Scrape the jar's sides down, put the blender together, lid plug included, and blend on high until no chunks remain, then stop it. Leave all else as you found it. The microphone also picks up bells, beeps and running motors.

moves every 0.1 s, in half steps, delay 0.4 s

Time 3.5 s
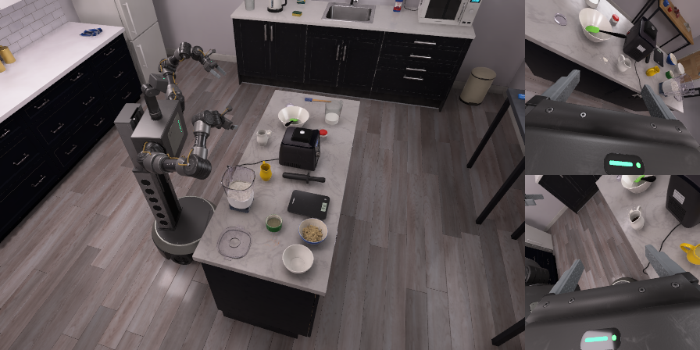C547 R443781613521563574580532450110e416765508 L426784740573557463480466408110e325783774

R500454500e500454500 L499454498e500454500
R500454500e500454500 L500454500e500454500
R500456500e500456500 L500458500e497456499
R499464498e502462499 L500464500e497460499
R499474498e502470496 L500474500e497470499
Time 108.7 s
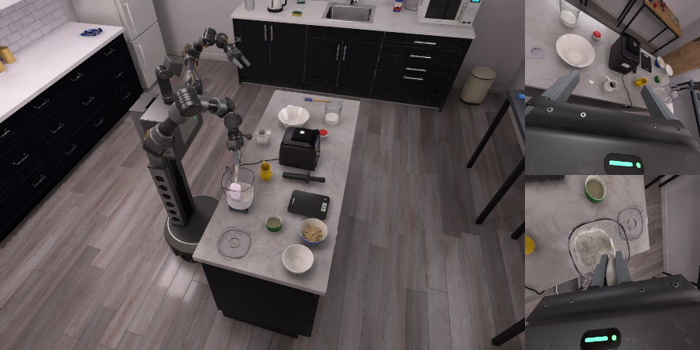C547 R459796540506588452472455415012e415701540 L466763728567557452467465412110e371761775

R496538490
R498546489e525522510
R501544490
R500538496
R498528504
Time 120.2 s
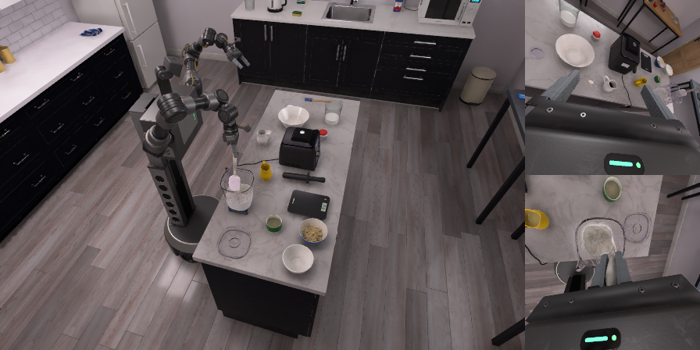C547 R458779537509594468489469405012e401697526 L466762727567557452467466412110e371761775

R486500500496538490500e493488523
R481506477498524494500e491498489
R477516453e485506462
R484532456e496512460
R495546477e516518476
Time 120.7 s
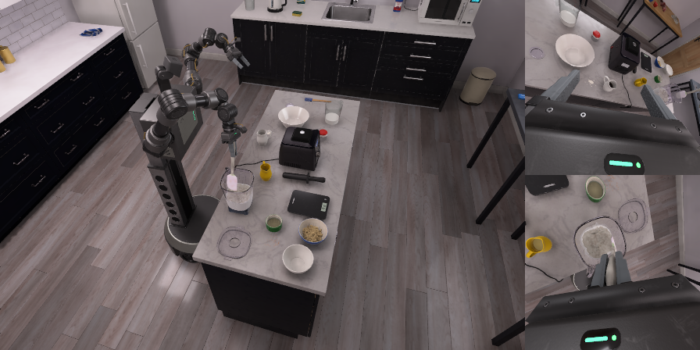C547 R456779538506593464459469414012e401695530 L466762727567557452467466412110e371761775

R502552499e527520490
R502552503
R501542502495502503500
R500532500
R498528497
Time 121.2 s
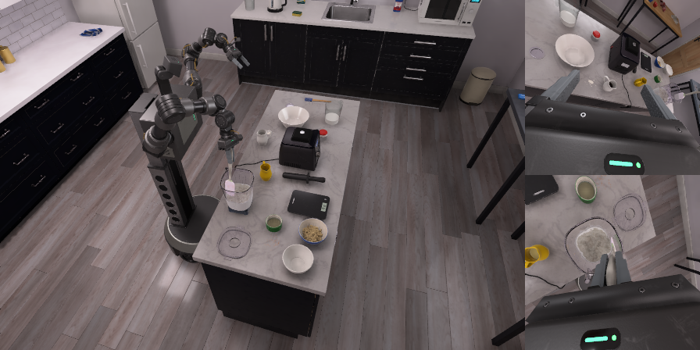C547 R453786532506593465452472417012e401698523 L466762727567557452467466412110e371761775

R498528497
R499528498
R500528500e525518498
R500528500
R499532498
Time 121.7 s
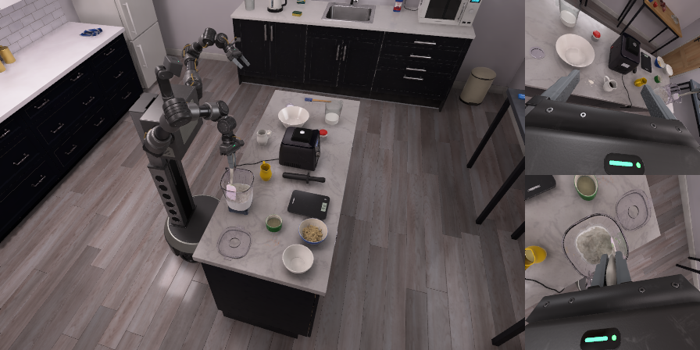C547 R453794533506593464452471417012e406701523 L466762727567557452467466412110e371761775

R499534498
R499536498
R500538500
R502534503
R509504525
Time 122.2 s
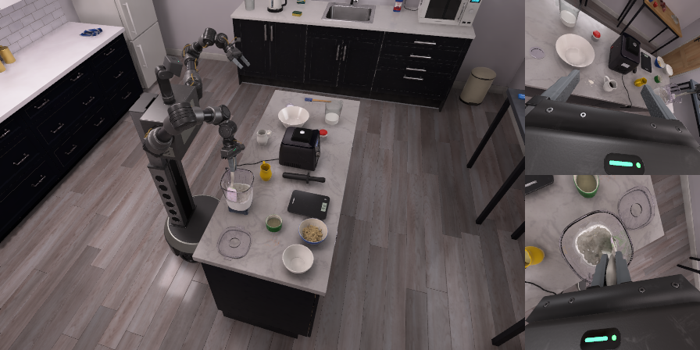C547 R454801533505593464452471417012e410705521 L466763727567557452467466412110e371761775

R514468545
R512430542e475456551
R504410521e451444535
R498402501e441446519
R495410492e446458513
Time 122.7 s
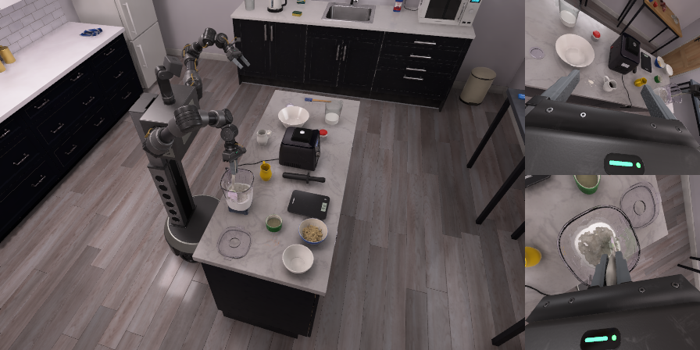C547 R455805538504593463452469418012e416707526 L466762727567557453467466412110e371761775

R495424484
R496438486
R498462494
hold
hold
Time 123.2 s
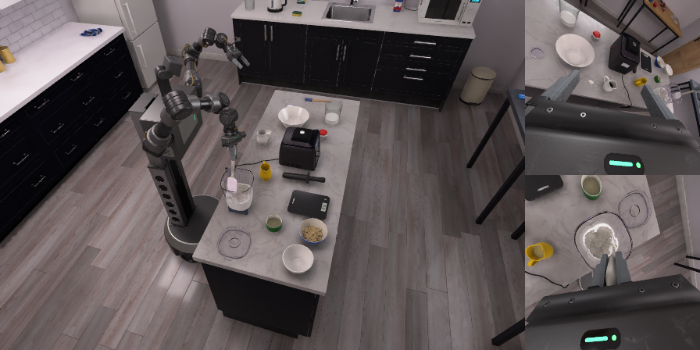C547 R455785540505593463452470418012e406698531 L466762727567557452467466412110e371761775

hold
hold
R499500498
hold
R499498498
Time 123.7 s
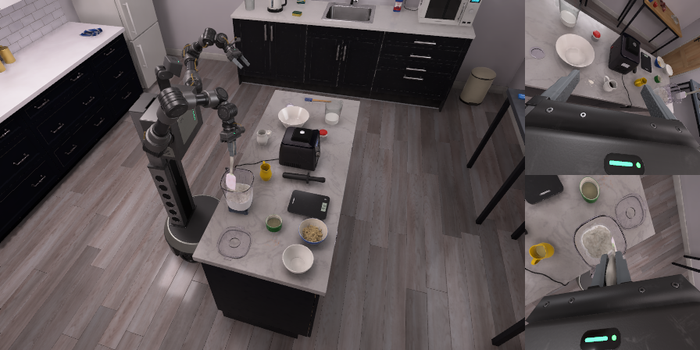C547 R455778539504593463452469418012e401695532 L466762727567557452467466412110e371761775

hold
hold
hold
R500492496503500498500
R500480493510500496500
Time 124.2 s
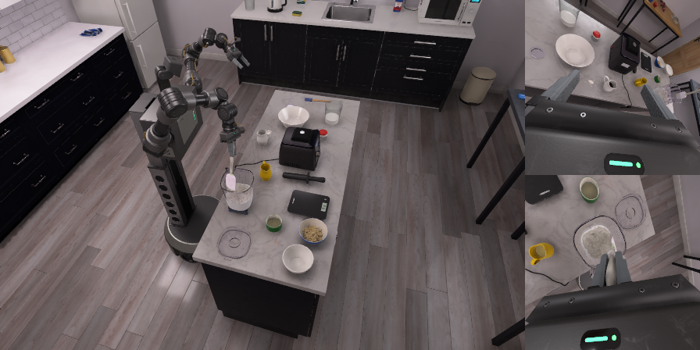C547 R455778538504593463452469418012e401695532 L466762727567557452467466412110e371761775

R500460486517500494500
R500444481522502491500
R499436477526502488500
R501436476524502489500
R502450480519502493500
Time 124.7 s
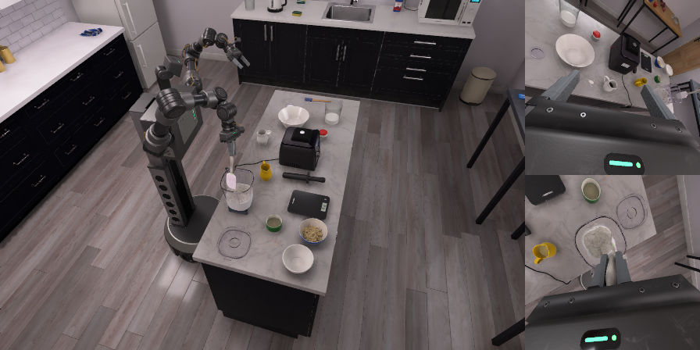C547 R455775537506595468451475416012e398694528 L466763727567557452467466412110e371761775

R502466489514502496500
R502484496
hold
hold
hold
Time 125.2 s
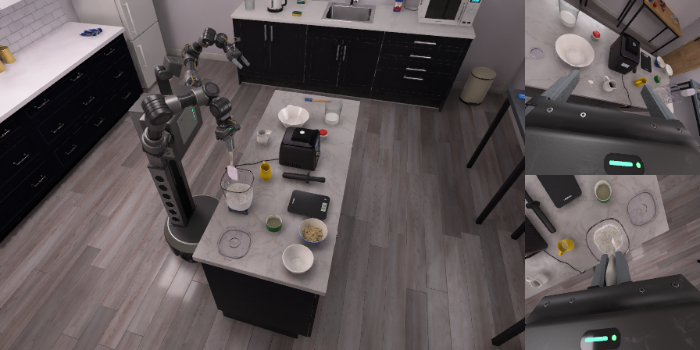C547 R455762532513598486449494414012e387693518 L466762727567557452467466412110e371761775

hold
B500500503
B500500513
B500500528
L498500504 B500500543
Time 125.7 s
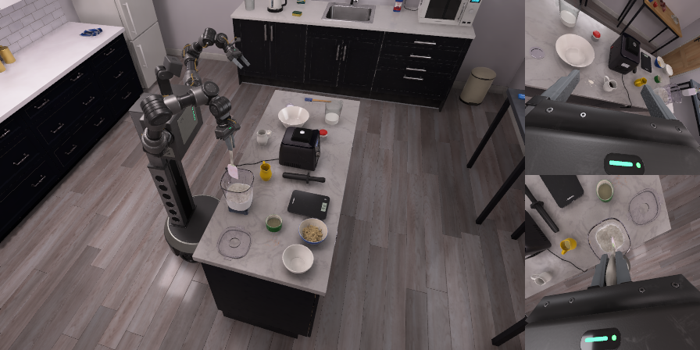C547 R455761532513598486449495414012e387693518 L466762727567557452467466412110e371761775

R500498504 B500500555
R500498504500498500500e496496505 L496500505 B500500565
B500500572
R498500501 B500500578
B500500579
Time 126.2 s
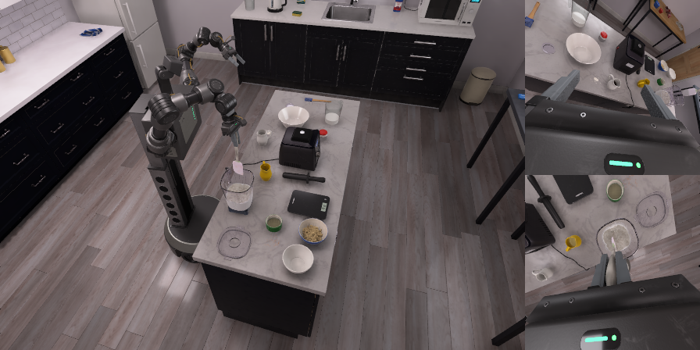C547 R465761543515598488458495409012e399693522 L454762739572557460477466409110e354761776

B500500577
B500500572
B500500564
B500500553
B500500540
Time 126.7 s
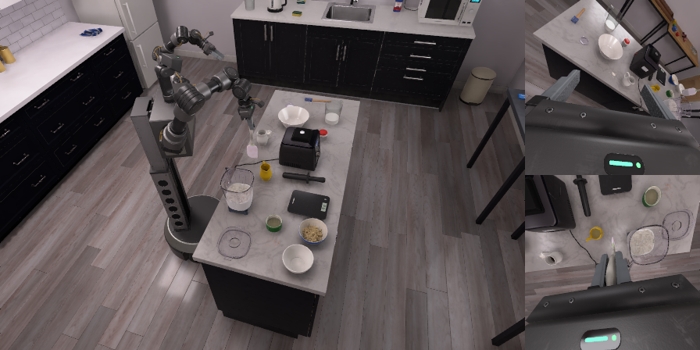C547 R482761576517598492485495401012e423693538 L420762761580557480502466406110e314761771

B500500526
R501500494 L503500498
L505500497
hold
hold
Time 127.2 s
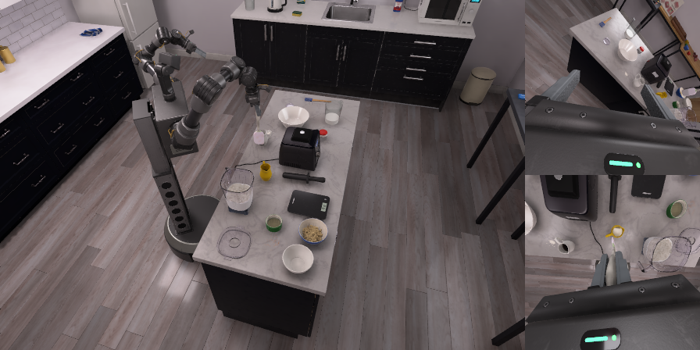C547 R489761599518598495502495400012e437693551 L395762771582557495518466408110e289761761

hold
R498498501500502500500
hold
hold
hold
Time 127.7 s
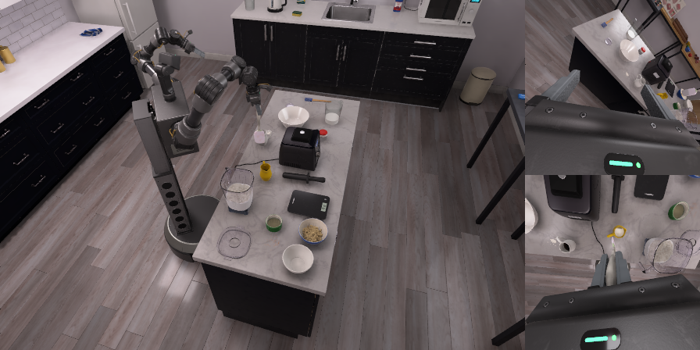C547 R489761599518598496502495400012e437693551 L395762770582557495518466408110e289761762

R501502509498494497500
R502506518497488492500
R504510536496478486500
R504514547497470483500
R504516554494464480500
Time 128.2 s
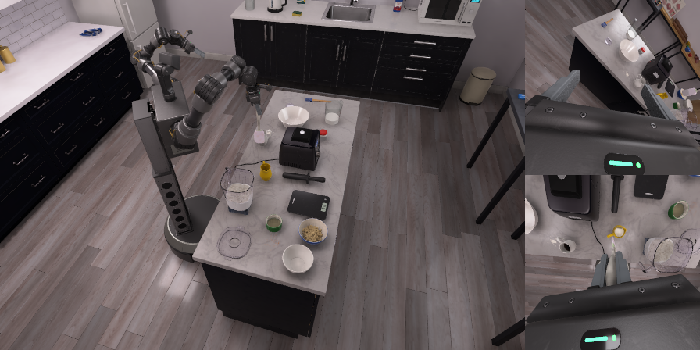C547 R489761600519598495502495400012e437693552 L395762770582557495518466408110e289761762

R504516554494464480500e511504521
R505516556494464480500e519508523
R506516558494464480500e518508524
R505516556493464478500
R505516556493464478500
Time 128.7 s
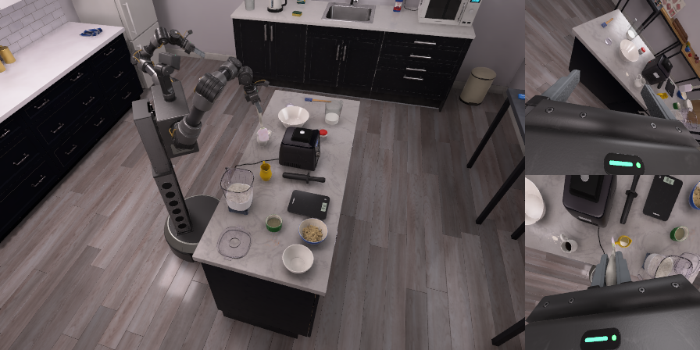C547 R490764611534594497525488404012e438693556 L395762771582557495518466408110e289761762

R503514557493464478500
R503516557494464480500
R503514557494464480500
R504516559494464480500
R504514559494466480500
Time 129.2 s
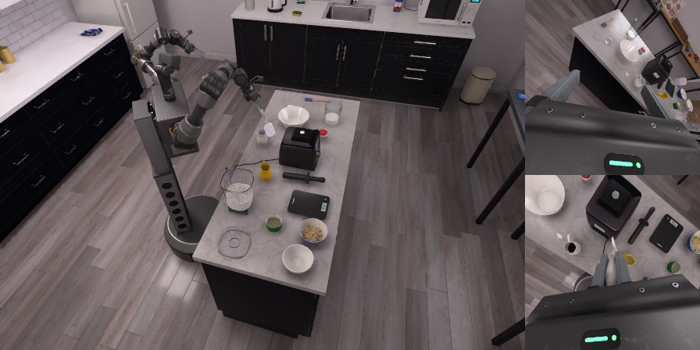C547 R491768623548588504548478415012e441693561 L395762771582557495518466408110e289761762

R501516558494464480500
R501514558493464478500e506504532
R501516558493464478500e506506532
R503514557494466480500e509508532
R501516558494464480500
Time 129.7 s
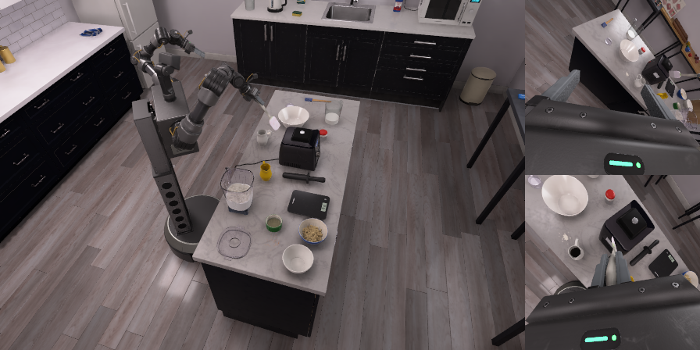C547 R492772638559579516566464434012e443695569 L395762770582557495518466408110e289761762

R501514558494464480500
R501516558493464478500
R503516557494464480500
R503520557494464480500
R511526555494464480500
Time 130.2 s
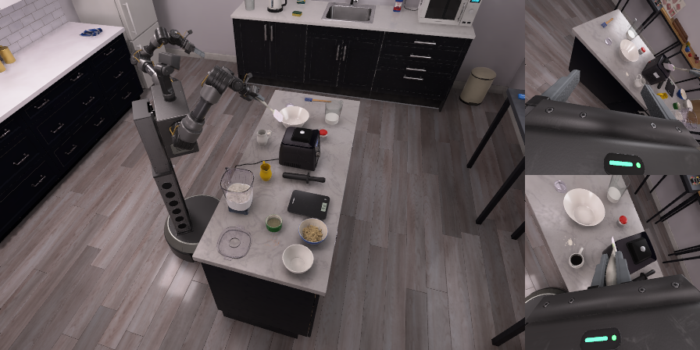C547 R492776652566569531574448458012e445697577 L395762771582557495518466408110e289761762

R517534553493464478500
R524542549494464480500e546546509
R527548547494464480500
R537556543494464480500
R542562540494464480500
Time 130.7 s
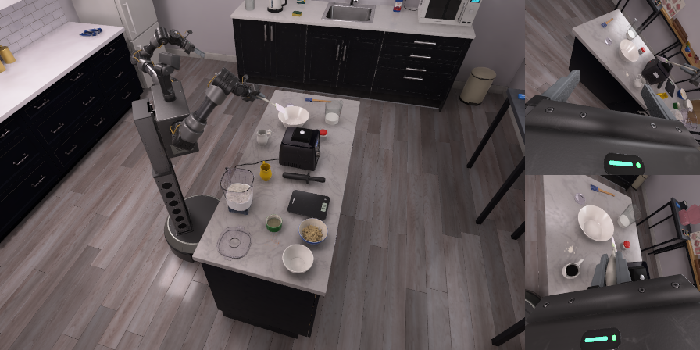C547 R493781667565560547573433484012e452703583 L395762771582557495518466408110e289761762

R550572537494464480500
R553578535496464479500e576612474
R556582533496464479500e576632466
R560584531494464480500e565634471
R560582531494464480500
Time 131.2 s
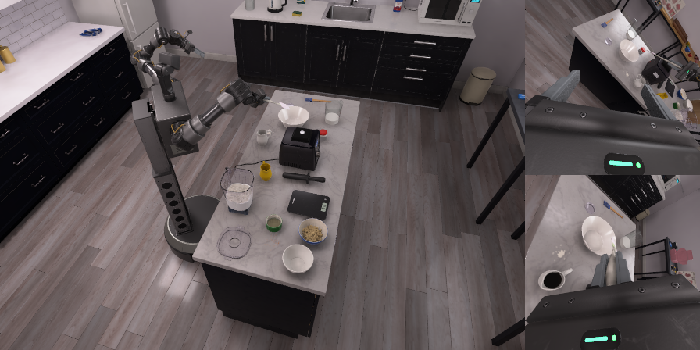C547 R501794678558552563561421509012e465717584 L395762771582557495518466408110e289761762

R558584532493464478500
R553588531494466480500
R544592529497470483500
R532600520498480489500
R520602516
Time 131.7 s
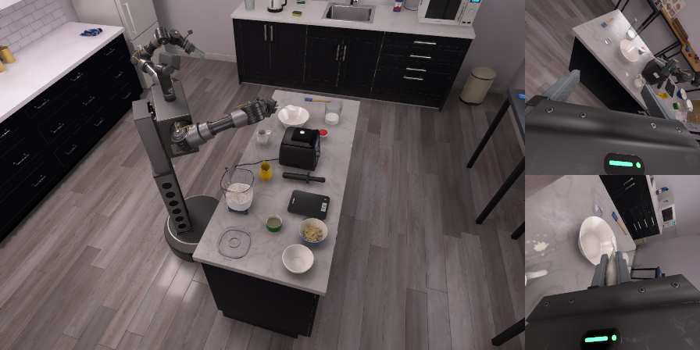C547 R515814686546547576541413529012e480745579 L395762770582557495518466408110e289761762

R513596513
R509576514
R506552510
R505534508
hold
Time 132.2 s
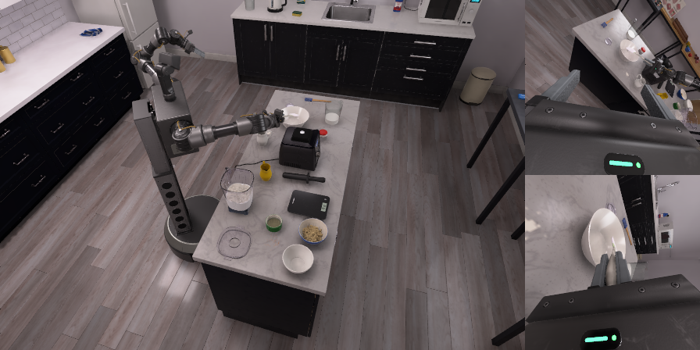C547 R524840693536545582526411537012e483772587 L395762770582557495518466408110e289761762

hold
R497500499
hold
hold
hold
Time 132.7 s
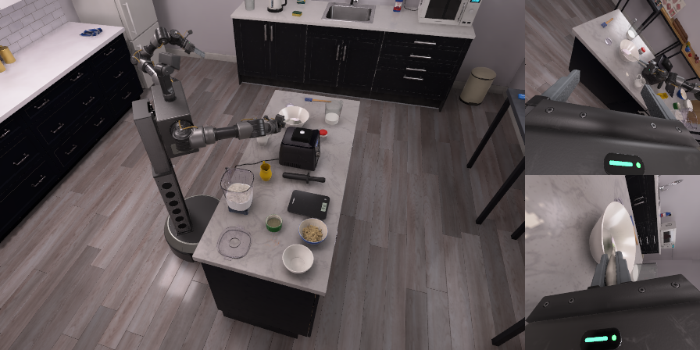C547 R526848695537545582526411537012e483779590 L395762771582557495518466408110e289761762

hold
R501500502
hold
hold
hold
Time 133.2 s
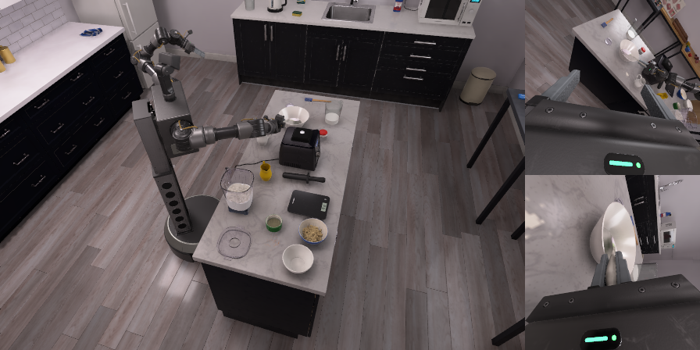C547 R525848695537545582527411537012e483779590 L395762771582557495518466408110e289761762

hold
R499502498
R499508498
R499512498
R500512500
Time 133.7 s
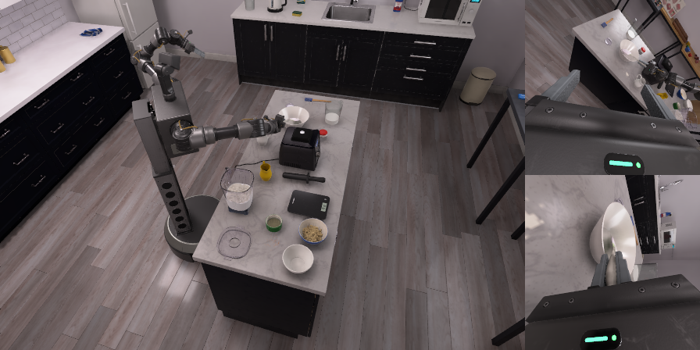C547 R526848695537545582527411537012e483779590 L395762771582557495518466408110e289761762

R502512499
R499512498
R500498500
R500494500
hold
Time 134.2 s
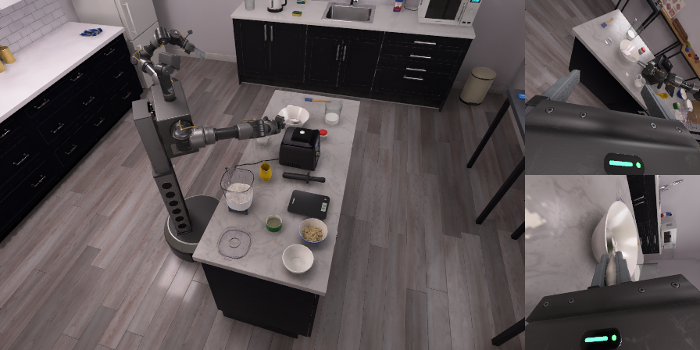C547 R526850695537545582527411537012e482780591 L395762771582557495518466408110e289761762

hold
hold
hold
R500500500500500500538
R500500500
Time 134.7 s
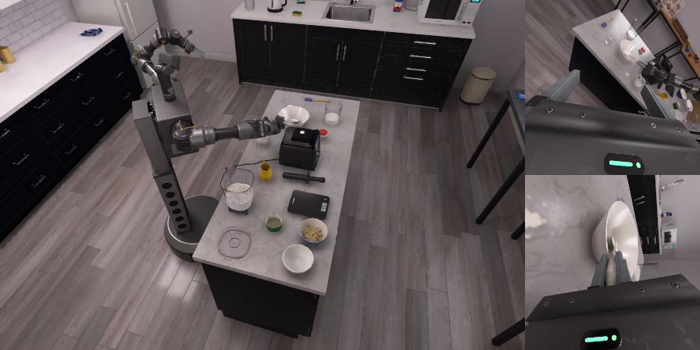C547 R525850695537545582527411537012e482781591 L395763771582557495518466408110e289761762

hold
hold
hold
hold
hold
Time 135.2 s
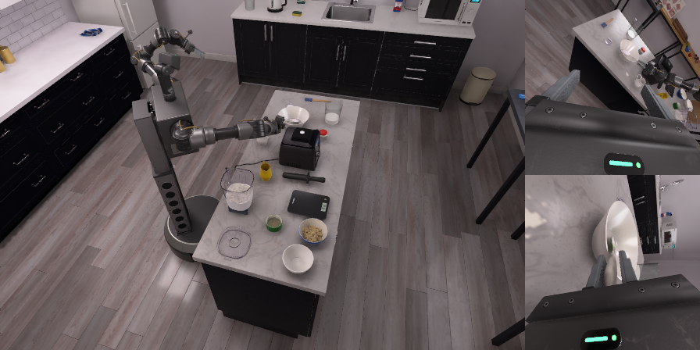C547 R525850695537545582527411537038e482781591 L395762771582557495518466408110e289761762

R499498498
R498496494
R493490481
R486482466
R476468447
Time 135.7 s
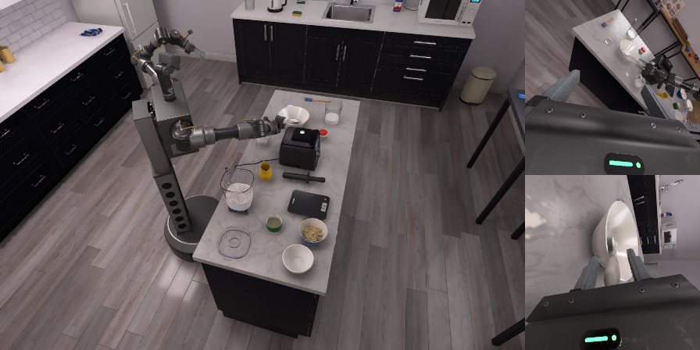C547 R525850695537545582527411537050e482781591 L395762771582557495518466408110e289761762

R469458432498500501500
R466446427494502506500
R462438429489506512500
R460426433484508520500e494408435
R459420439480510524500e485400443
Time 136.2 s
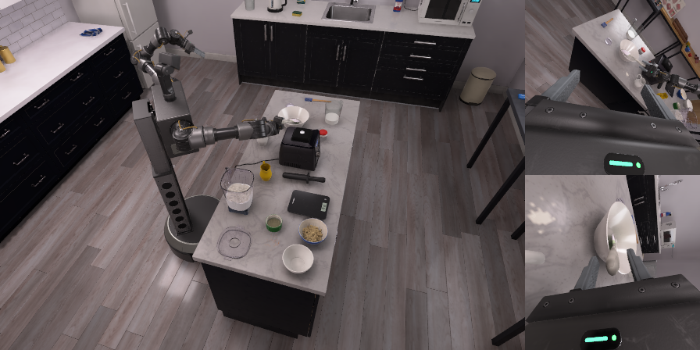C547 R522846687537545581527411537050e484776584 L395763771582557495518466408110e289761762

R459412439476512529500e480402449
R458410437473514529500e473400460
R458410437473514529500e466398469
R459414439475514528500e460398478
R466428450480512524500e463416486
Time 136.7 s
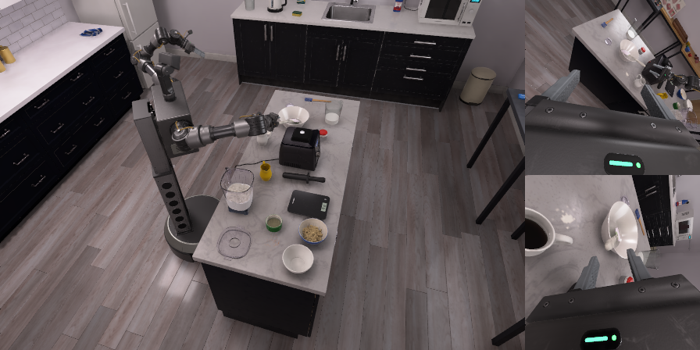C547 R512827669534561572543422546050e483751565 L395762771582557495518466408110e289761762

R475450464485508517500
R488474481490504511500
R497490492496502505500
hold
hold
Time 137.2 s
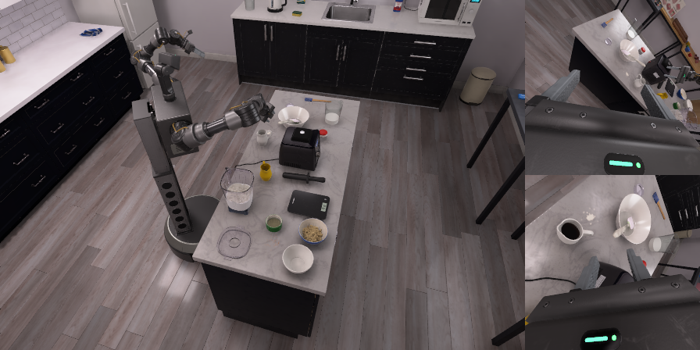C547 R503808656526578557561441553050e475731559 L395762771582557495518466408110e289761762

hold
B500500498
B499500491
B497500479
R502502496 B495500466
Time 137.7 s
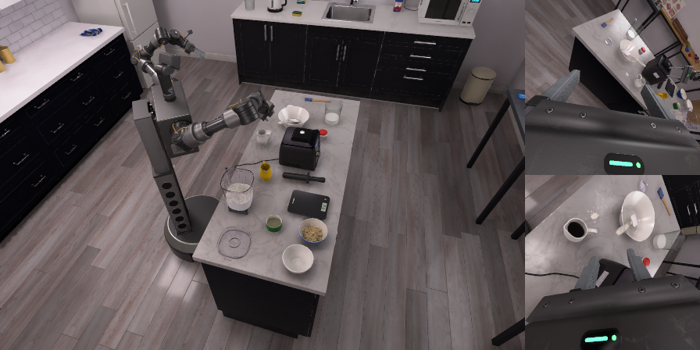C547 R502807655525580555563444553050e474729559 L395762770582557495518466408110e289761762

R501500494 L502498496 B493500455
B492500445
L502498496 B491501436
R499500498 B490501429
B489501423
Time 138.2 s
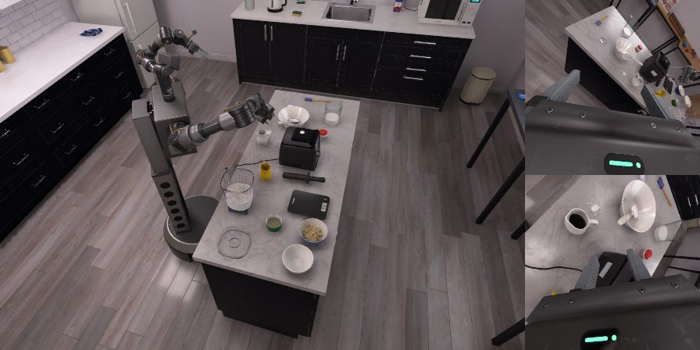C547 R503807644529580553567444549050e469729553 L403763767581557489512466407110e295761764

R498500497500502500500 B489501419
B489501418
L499500498 B488501416
B488501418
B489501422
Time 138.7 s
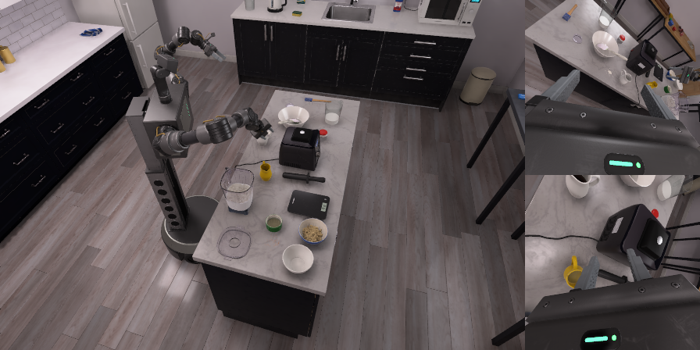C547 R497807602542580543577444529050e439729522 L435762747575557468486466407110e332761775

B490501428
B491501435
R501500502 B492501443
L499500503 B493500453
B495500464
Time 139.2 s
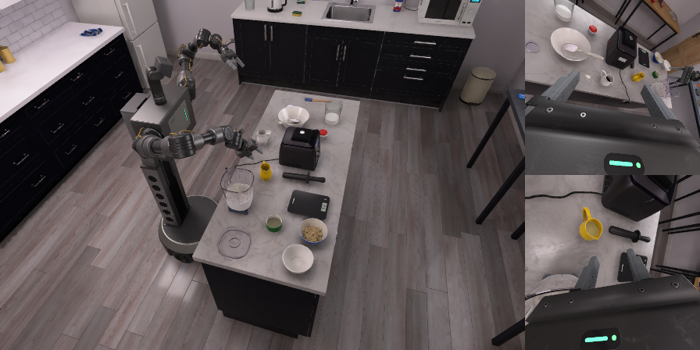C547 R479807561553580529582444505050e400729501 L461762718563557448461466415110e370761774

R501500502 B496500476
R502500503 L499500503 B498500486
R504500502500498500500 L499500503
hold
hold
